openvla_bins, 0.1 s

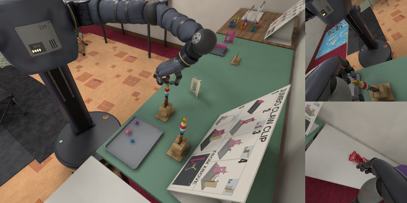R -455 23 270, 1 71 70, 63 54 -56, 96, tips 15 -12 123, 21 106 124, 4 106 125, -13 107 122, -28 104 102. L 56 -66 639, 2 71 71, 96 18 -20, 8, tips 18 -30 106, 18 -64 108, 7 -43 72, -10 -41 63, -21 -39 57. Base. Camera 584, -1 -71 -70

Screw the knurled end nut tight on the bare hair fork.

128 128 128 128 128 128 255 128 128 128 128 128 128 128 128 128 128 128 128 128 128 128 128 128 128 127 107 105 24 128 128 128 128 128 128 128 128 128 128 128 129 128 128 129 128 128 128
